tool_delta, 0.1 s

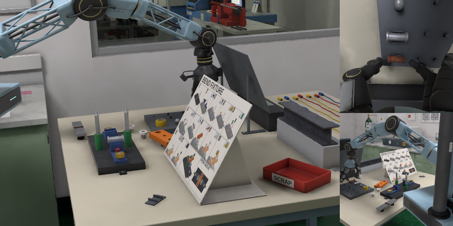R 128 568 2041, 7 100 2, -21 0 98, 67, tips 0 -46 176, 30 122 159, 0 44 178, -30 124 158. Base. Camera 642, -1 27 96, 100 4 0

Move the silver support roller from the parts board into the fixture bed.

R525499472500503500501t500499500i500503498m500500500r500500500 B500500500
